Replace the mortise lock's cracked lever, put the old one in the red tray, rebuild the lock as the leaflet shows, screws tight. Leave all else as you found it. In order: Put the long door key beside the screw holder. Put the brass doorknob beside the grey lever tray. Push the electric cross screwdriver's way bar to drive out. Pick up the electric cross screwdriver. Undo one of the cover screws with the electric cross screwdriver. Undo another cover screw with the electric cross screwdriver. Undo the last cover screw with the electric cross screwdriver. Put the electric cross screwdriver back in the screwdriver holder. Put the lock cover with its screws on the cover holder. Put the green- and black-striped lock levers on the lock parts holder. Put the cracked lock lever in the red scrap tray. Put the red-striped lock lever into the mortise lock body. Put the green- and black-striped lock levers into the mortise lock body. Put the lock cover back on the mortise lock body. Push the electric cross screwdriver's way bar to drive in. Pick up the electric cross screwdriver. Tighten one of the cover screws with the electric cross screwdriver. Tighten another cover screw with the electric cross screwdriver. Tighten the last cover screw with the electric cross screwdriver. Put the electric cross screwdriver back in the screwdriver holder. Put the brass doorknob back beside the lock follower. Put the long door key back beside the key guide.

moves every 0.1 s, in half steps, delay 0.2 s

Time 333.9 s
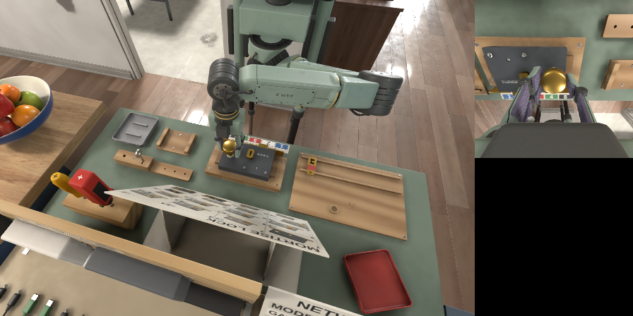C557 R494654356500600500404500527043e583608362

R500482500
R500464500
R494448501
R485444501
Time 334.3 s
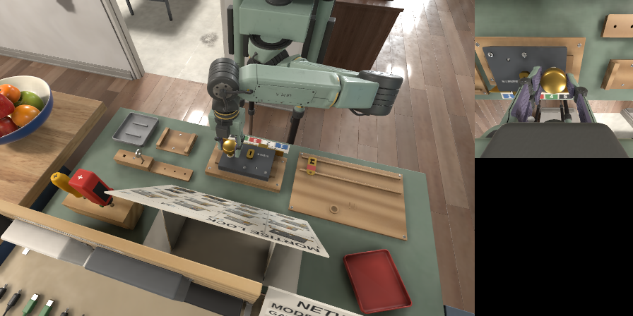C557 R494653356500600500404500527042e582608362

R462460505e461460487
R436482508e441460475
R412496510e419462465
R398500513e401486449
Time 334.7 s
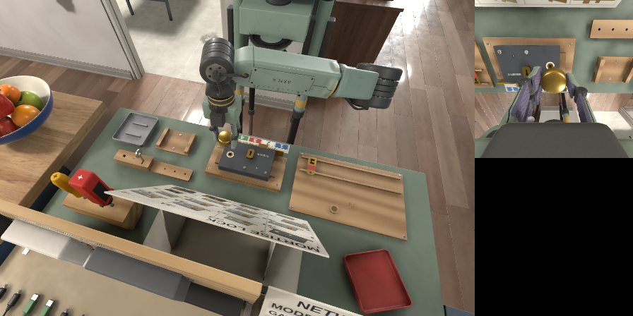C557 R490642356500600500404500527042e578601361

R391502514e390502444
R391504514
R390502512e389506463
R390502512e386516467
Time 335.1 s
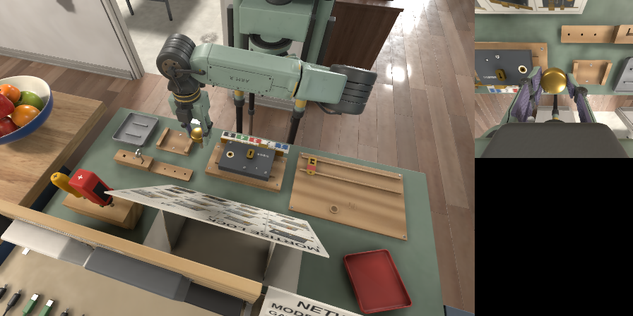C557 R469642359501600500404501527042e557597351

R389504513e386510478
R391504514
R394502510
R390504503
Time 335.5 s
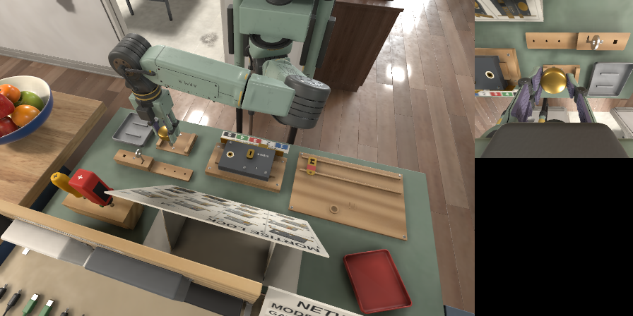C557 R445643362501600501404501528042e532598345

R390508492
R399510482
R418512479
R438516482
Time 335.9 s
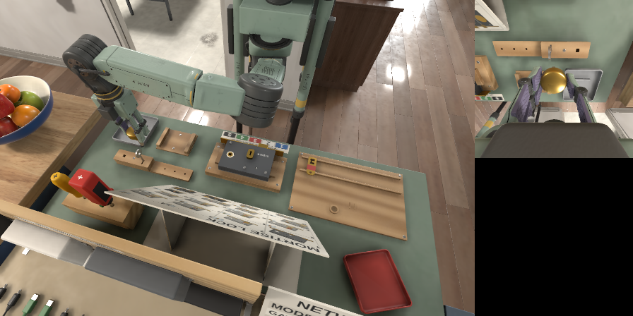C557 R422644362501600501404501527042e508598346

R463526486
R485530494
R498522496
R501510497
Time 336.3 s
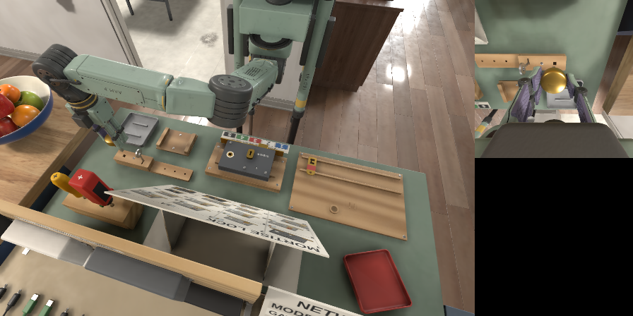C557 R408647359501600500404500527042e496601349

hold
R500502500
hold
hold
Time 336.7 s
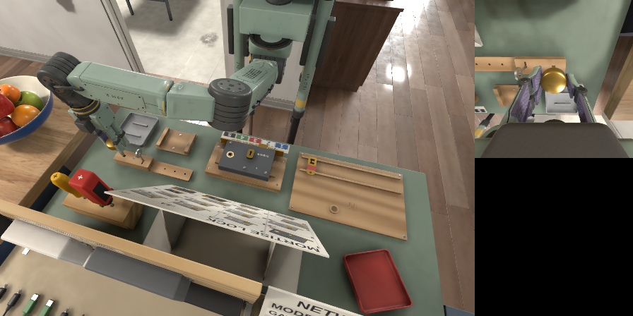C557 R407650358500600500404500527042e496603348

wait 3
R501506502
R501514502
R500522500
R499526498
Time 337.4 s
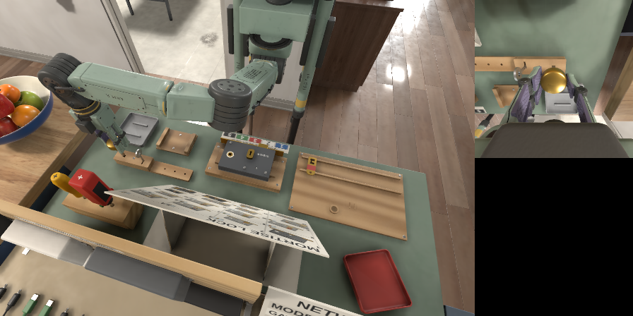C557 R407652359500600500404500528042e496604348

R500528500
R502524499
R502516499
R500506500
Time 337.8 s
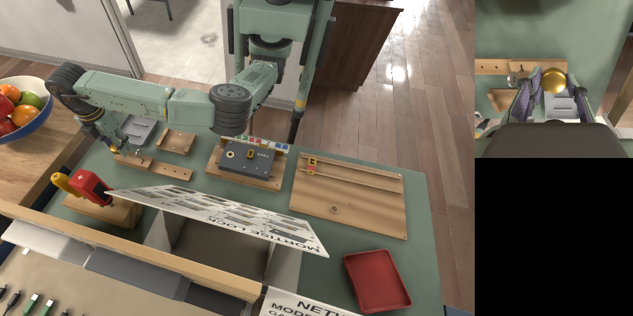C557 R407657359500600500404500527042e496606347

R500502500
hold
hold
R500500500500500500511
hold
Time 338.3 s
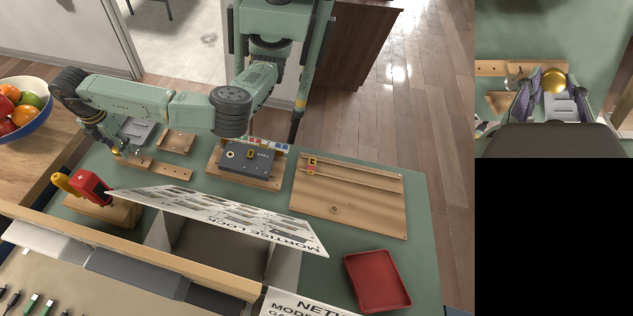C557 R407659358500600500404500527042e496607346

hold
hold
R500492500
R500478500
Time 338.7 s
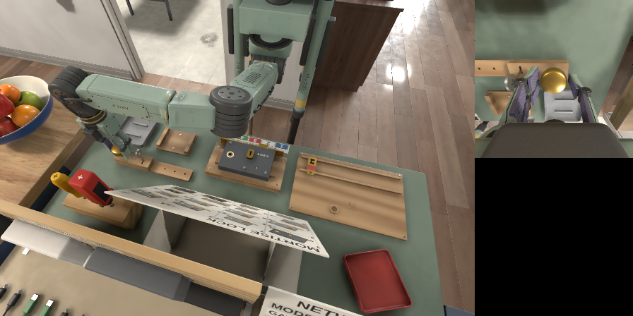C557 R407659358500600500404500527054e496607346

R500462500498500501511
R501448497496500500500
R504456486489500501500
R506476474482500505500
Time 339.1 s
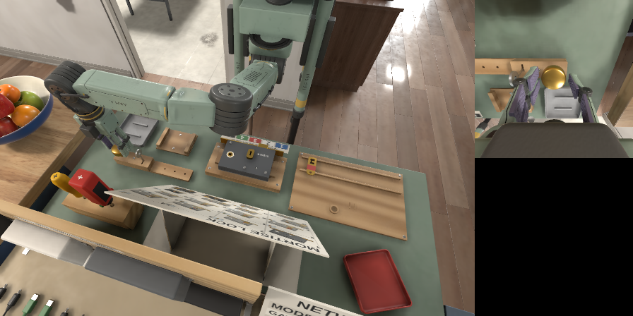C557 R407653358500600499404500527058e496603348

R509494466474500507500
R510502460468500508500e527494495
R511506458466500509500e525514487
R513506457465500510500e525520484
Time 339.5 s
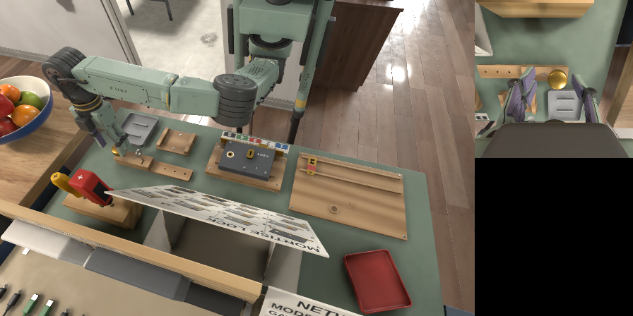C557 R409648353496599487404500527065e499599348

R511504458465500510500e526510488
R511504458465500510500
R507504455471500509500e522500495
R503504451478500505500e513518491
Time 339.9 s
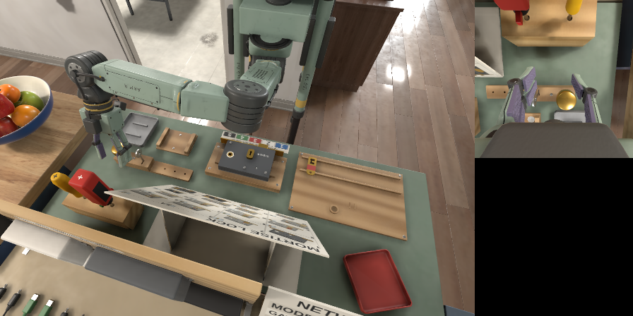C557 R411649344489592462404500528065e505602346

R497502454486500503500e505526488
R493502463
R493500474
R497500486498498501500
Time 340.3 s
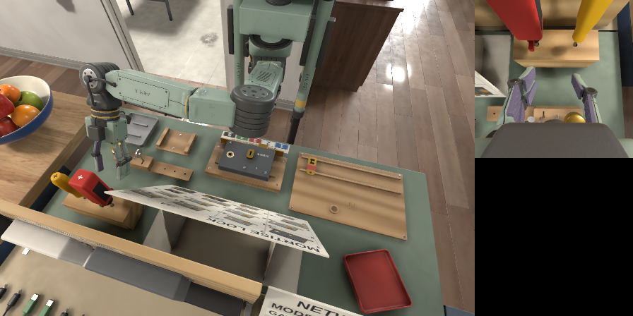C557 R412650334485583447404500528065e508605344

hold
hold
R500500500
hold
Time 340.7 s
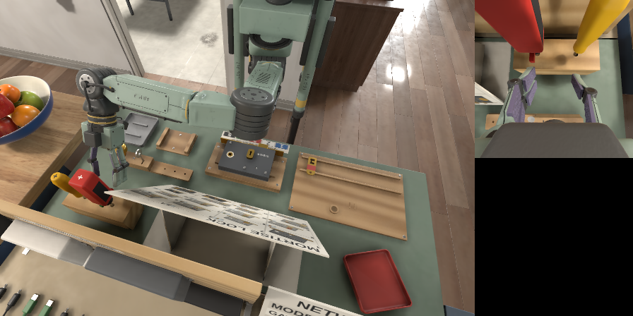C557 R411650330485582445404500527065e508605343

hold
R496500493
R494500485
R494502481
R494500481
R494500485
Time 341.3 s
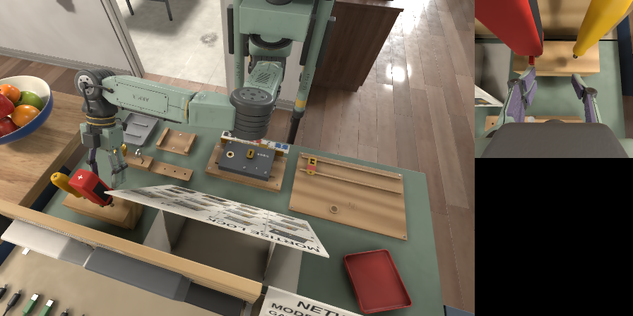C557 R410650329485582445404500527065e508605343

hold
R499500498
hold
hold
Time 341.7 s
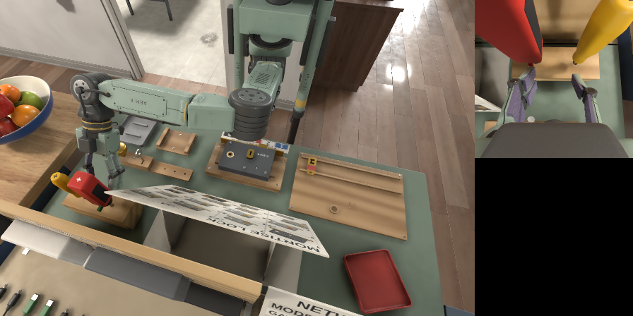C557 R409650326485582445404500527065e507606343

R504496511
R508490523502502499500
R512480523506502499500
R516472512512500498500
R520466491519500494500
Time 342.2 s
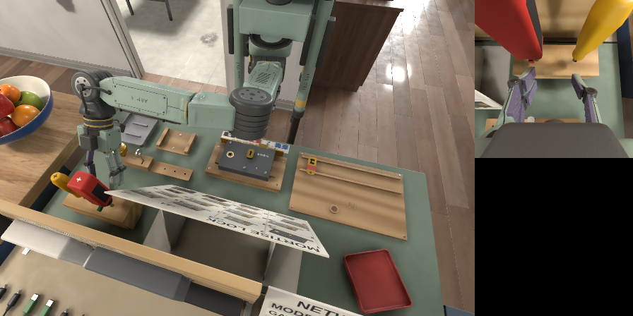C557 R410649329485583446404500528065e508604344

R522458474527500492500
R523456462531500490500
R521458459529500491500
R508470452521500493500
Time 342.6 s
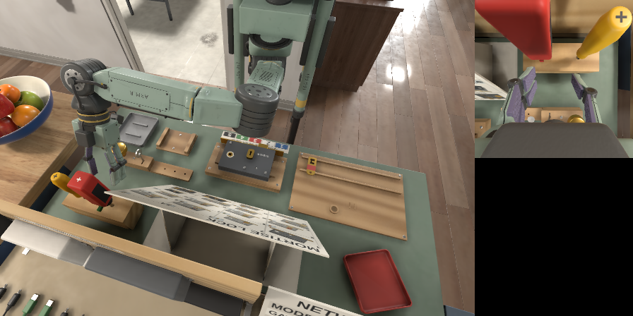C557 R414642327488590458404500528065e510603344

R498482446511498496500
R493494454506498499500
R493498467
R494500481
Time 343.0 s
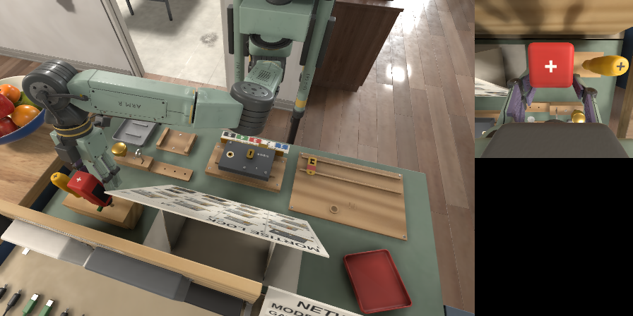C557 R416634315493596475404500527065e505603345

R497500490
hold
hold
hold
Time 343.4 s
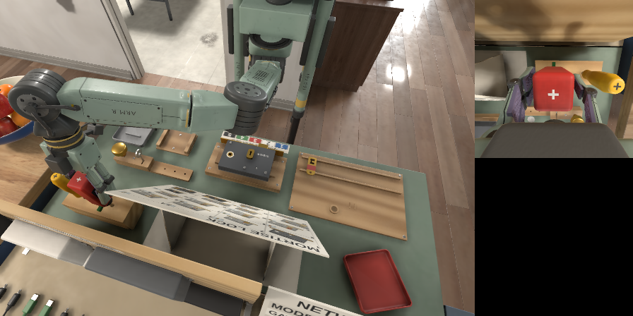C557 R415634312493597475404500527065e504603345

R500500500498500501465
hold
hold
hold
hold
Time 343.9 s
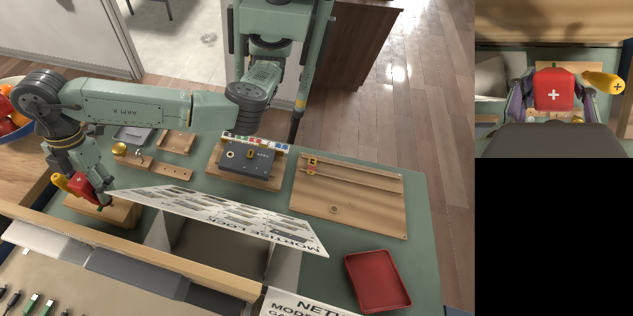C557 R415634312492596474404500527059e504603345

hold
hold
hold
hold
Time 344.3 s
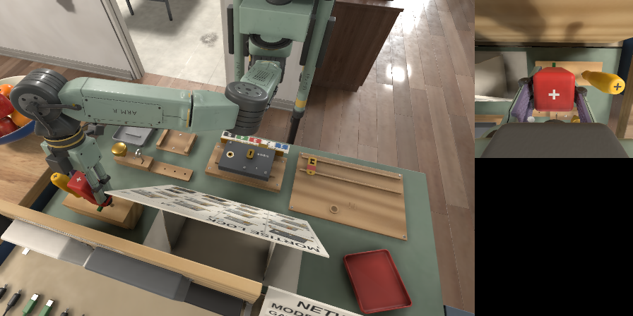C557 R415634312492596474404500527041e504603345

hold
hold
hold
R500484500
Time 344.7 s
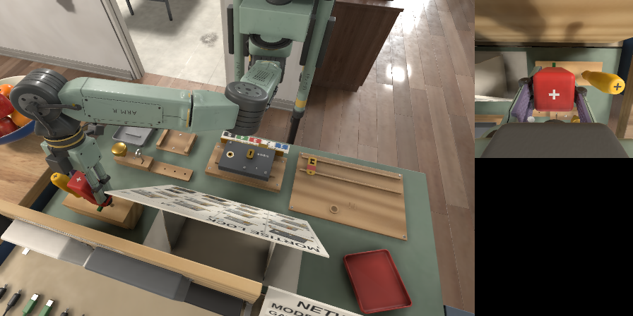C557 R415634312492596474404500527041e504603345

R501464502
R502432504496500500500
R503406505
R504420507496500502500
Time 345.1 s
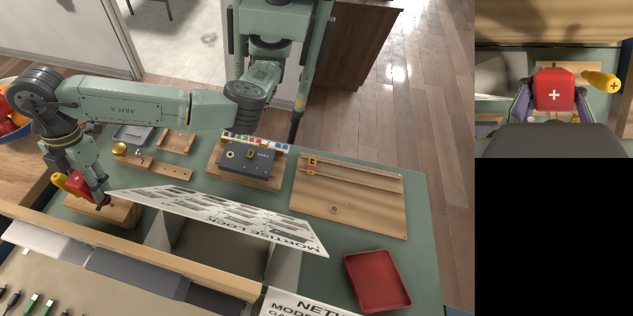C557 R415631311493596474404500527041e504602346

R509440509
R527460520e520486503
R545478532
R567494543
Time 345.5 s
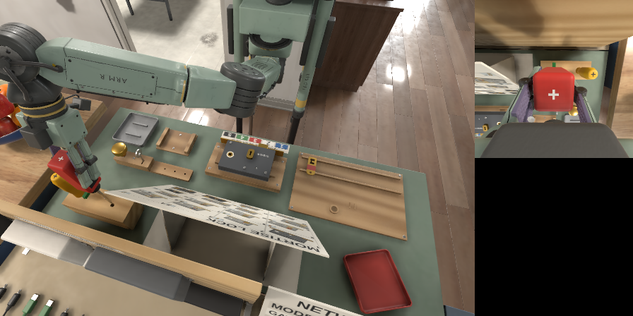C557 R417615313492596472404500527041e502594350

R582500553
R588504561
R588504561
R586504560
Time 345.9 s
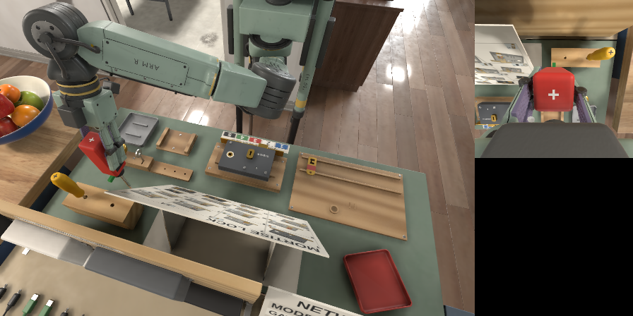C557 R432614324491595471404499527041e517593348

R586502562
R589502563
R588504561e574514505
R587504559e572512511
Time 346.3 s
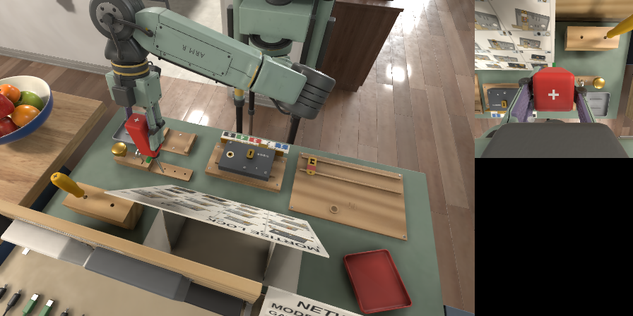C557 R451615337491595471404499527041e536593348

R589504558e586490533
R588502561e587488539
R586502562
R588504561e582504542
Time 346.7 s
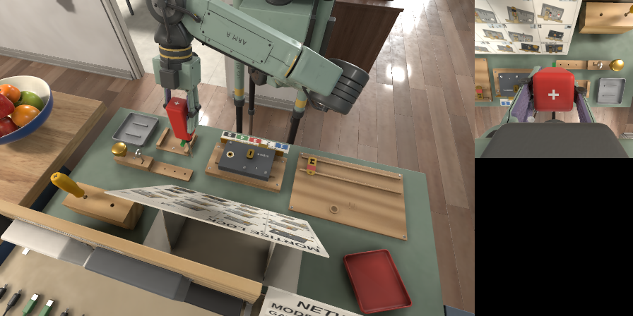C557 R470616350491595471404499527041e554594351

R584504557e584496554
R574502551e568504545
R557504542e556504540
R534514525e540498535
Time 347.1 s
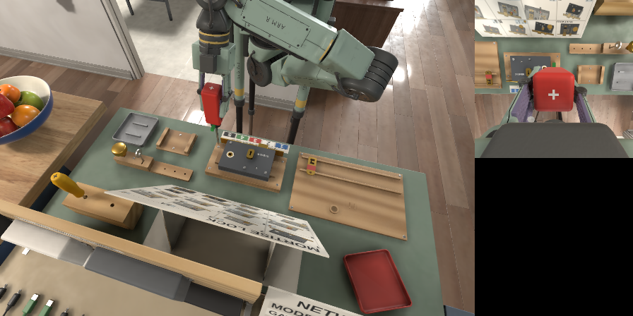C557 R488616363491595471404500527041e571594361

R516518512e526496527
R506514503e514500513
R502508499
R500502500
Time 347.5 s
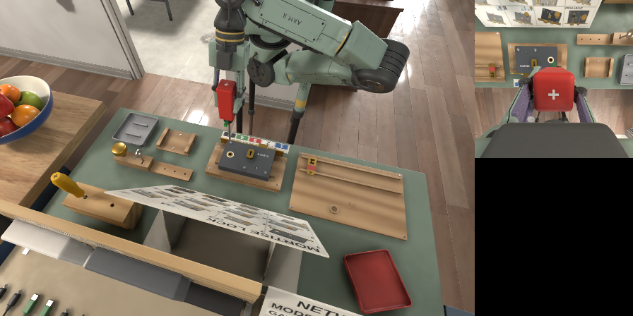C557 R494620367492596472404500527041e581595368

hold
hold
hold
R501506502
R501512502
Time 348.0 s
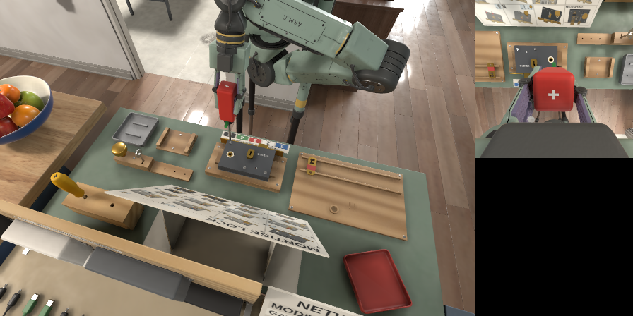C557 R494620367492596472404500527041e581595368

R502514499
R500514500
R500512500
R501512502
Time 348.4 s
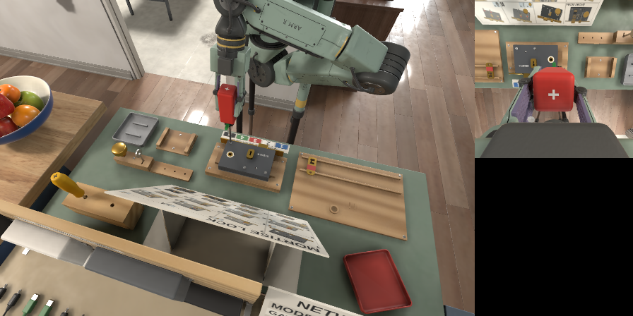C557 R494623367492596472404500527041e582596368

R500514500500500500500
hold
hold
hold
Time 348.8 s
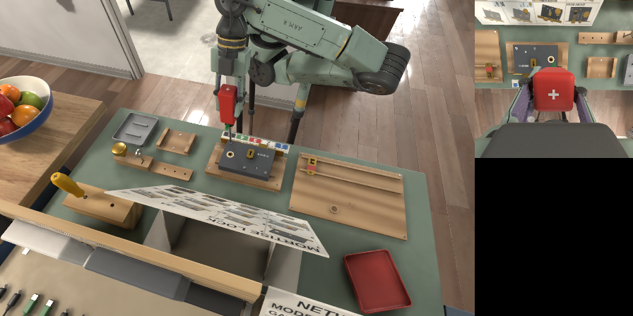C557 R495623368492595471404500527041e582597368

hold
R499514498
hold
hold
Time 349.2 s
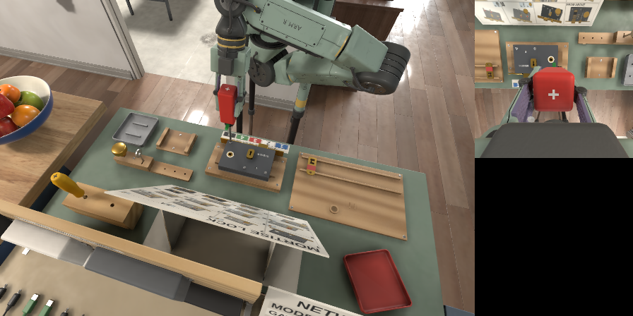C557 R495623368492595471404500527041e582597368

R499514498
hold
hold
R499514498
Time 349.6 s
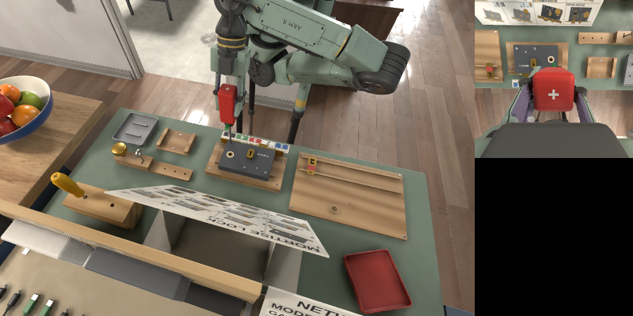C557 R494623368492595471404500527041e582597368

hold
hold
R499514498
hold
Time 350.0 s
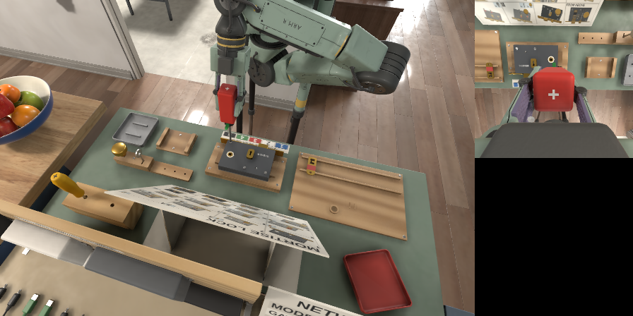C557 R494623368492595471404500527041e582596368

hold
hold
R501514497
hold
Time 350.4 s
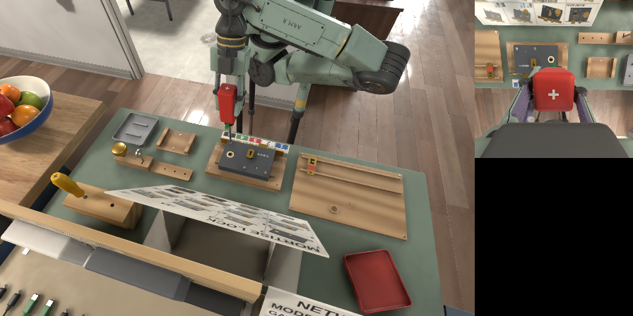C557 R494623368492595471404500527041e582596368

R499514498
R499514498
hold
hold
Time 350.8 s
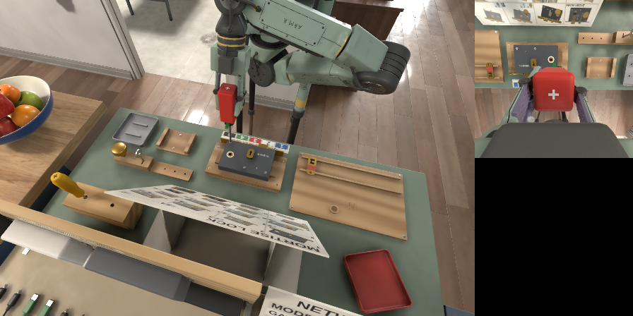C557 R494622368492595471404500527041e582596368

hold
R499514498
hold
hold
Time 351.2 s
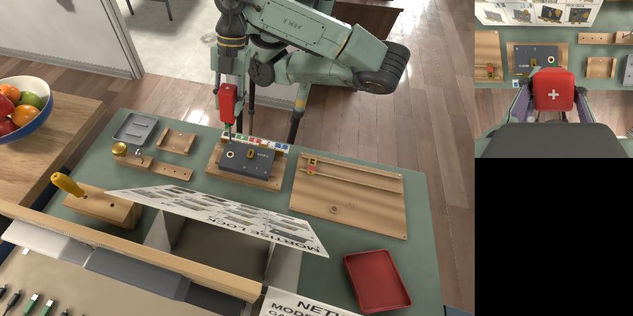C557 R495622368492595471404500527041e582596368

hold
hold
hold
hold
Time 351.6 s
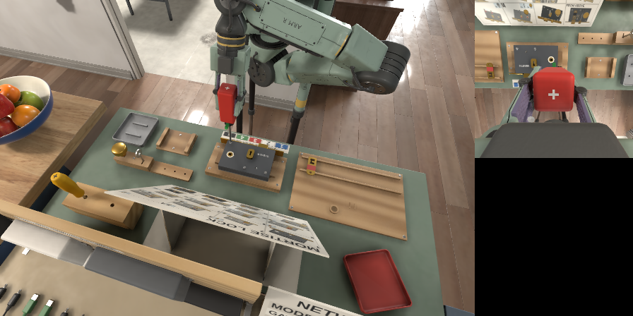C557 R494622368492595471404500527041e582596368

hold
R499512498
R499500498
R499486498
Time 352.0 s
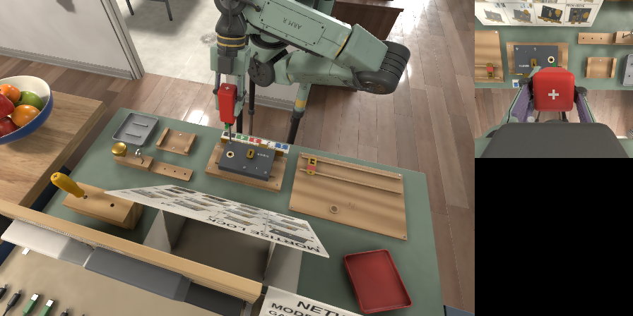C557 R494622368492595471404500527041e582596368

R503474494500500500500
R507470485
R518480463e517502514
R527492442e531504528
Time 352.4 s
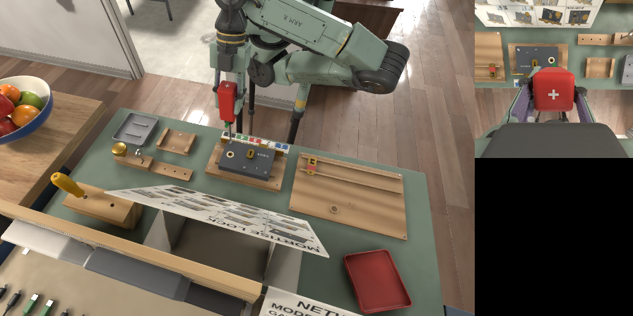C557 R495619366492596471404500527041e581596368

R535496426e531514524
R536496423e529512523
R530498434e524500528
R523502451e518500520
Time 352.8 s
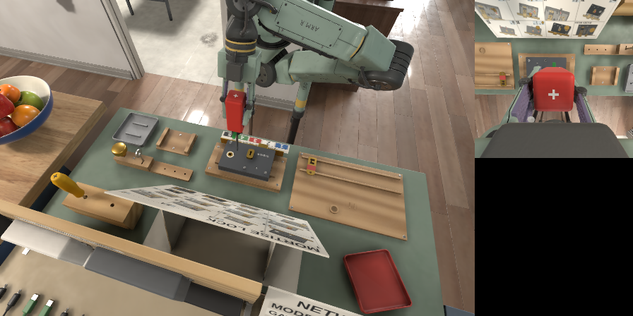C557 R502617351492596472404500527041e588598373

R514508472e511508508
R505516488e507512501
R501514497e503506501
R500506500
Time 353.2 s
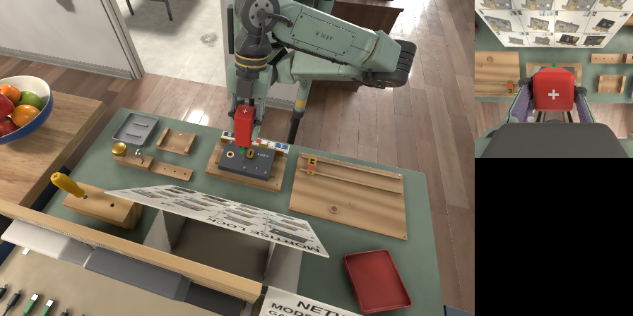C557 R505619344492596472404500527041e590599375

hold
hold
R501506502
R502512504
R502514504
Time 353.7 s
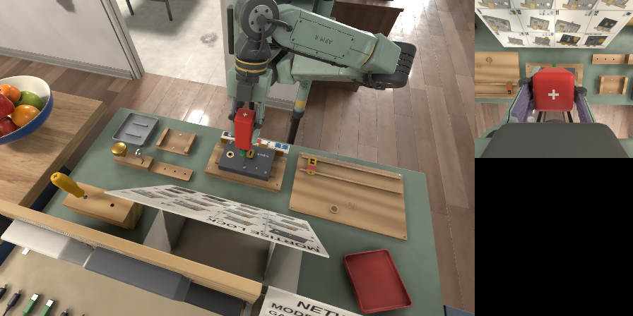C557 R505620344492595471404500527041e591600375

R501514502
R500514500
R500514500
R500516500
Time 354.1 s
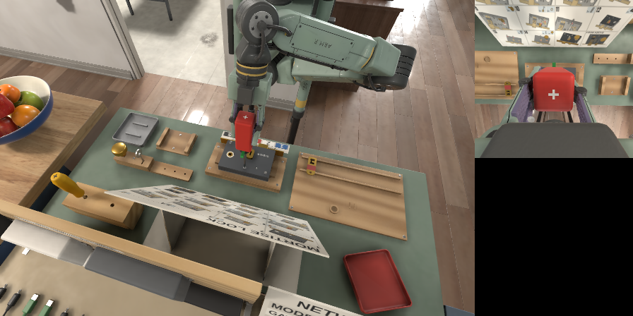C557 R505623344492595471404500527041e592601375

hold
hold
hold
hold
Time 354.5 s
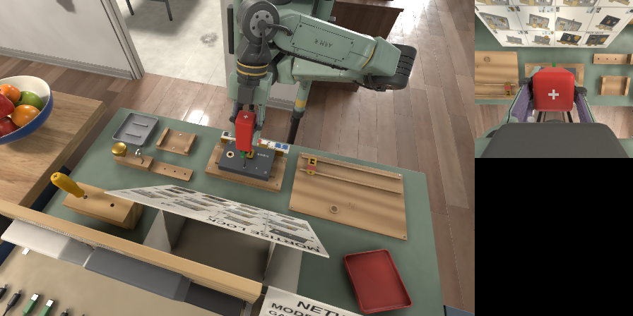C557 R506623345492595470404500527041e592602376

hold
R499516498
hold
hold
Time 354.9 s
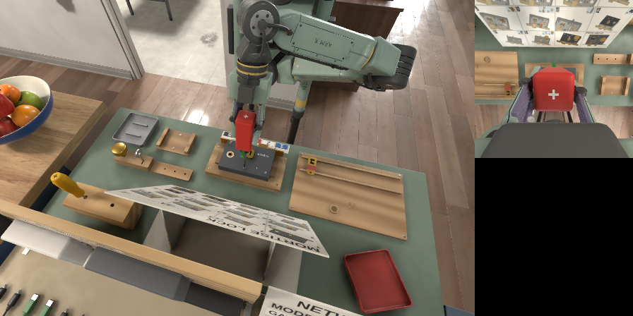C557 R506623345492595470404500527041e592602376

hold
R499516498
hold
hold
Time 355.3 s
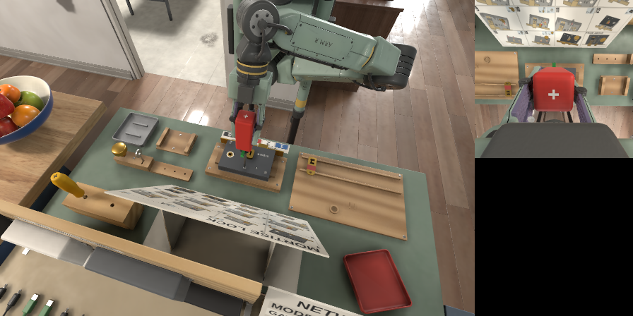C557 R506623345492595470404500527041e592601376

hold
hold
R499516498
hold
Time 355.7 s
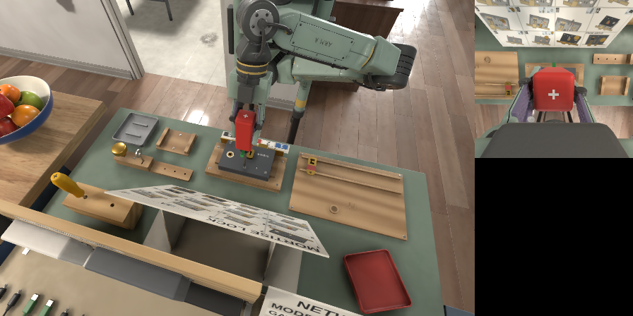C557 R505622345492595470404500527041e592601376

hold
hold
hold
hold
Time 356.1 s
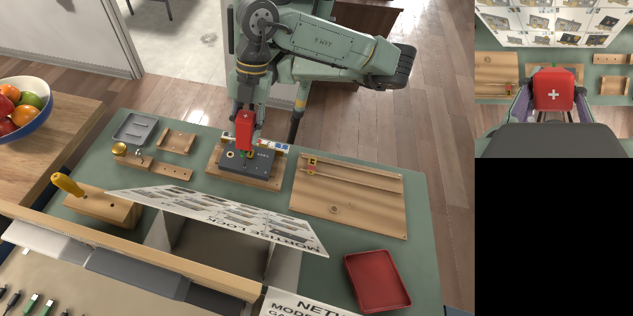C557 R505622345492595470404500527041e592601376

R499516498
hold
hold
hold
